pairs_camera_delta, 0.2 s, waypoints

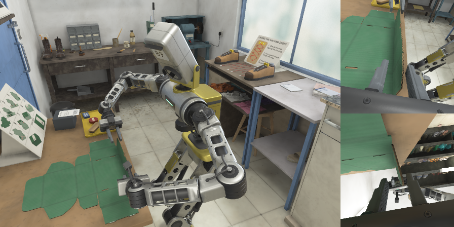R -268 128 1174, 41 76 -51, 88 -18 44, 33. L -158 253 940, -28 -3 96, 96 -9 28, 33. Base. Camera 1563, -1 -88 -48

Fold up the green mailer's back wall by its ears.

R: position x=-18 y=-29 z=+19 rotation rx=-0.2 ry=+0.1 rz=-0.3 grip=+6 | L: position x=+9 y=+1 z=-38 rotation rx=-0.2 ry=-0.4 rz=-0.2 grip=+6 | base forward=+0 left=+0 turn_left=+0.0
